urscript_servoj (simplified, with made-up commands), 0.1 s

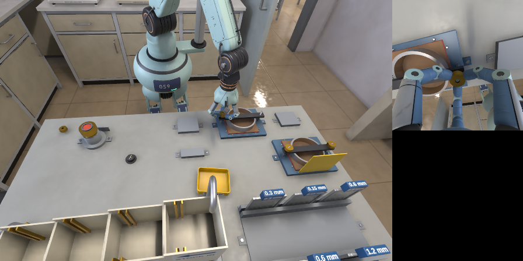R joints -23 27 110 -5 35 167, 407 183 882, 0 1 -100, -77 -64 0, 22, tips 0 -19 132, 16 10 132, -16 9 132. Torso joints 263. Base. Camera 929 -84 1457, -62 18 -76, 24 97 4
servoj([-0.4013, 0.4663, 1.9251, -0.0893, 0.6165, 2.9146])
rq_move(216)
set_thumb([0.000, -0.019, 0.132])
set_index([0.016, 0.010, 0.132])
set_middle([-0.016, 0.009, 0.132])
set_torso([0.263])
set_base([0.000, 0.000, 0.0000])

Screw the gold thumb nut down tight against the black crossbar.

servoj([-0.4017, 0.4660, 1.9217, -0.0889, 0.6201, 2.9407])
rq_move(207)
set_thumb([0.000, -0.022, 0.132])
set_index([0.019, 0.012, 0.132])
set_middle([-0.019, 0.011, 0.132])
set_base([0.000, 0.000, -0.0001])
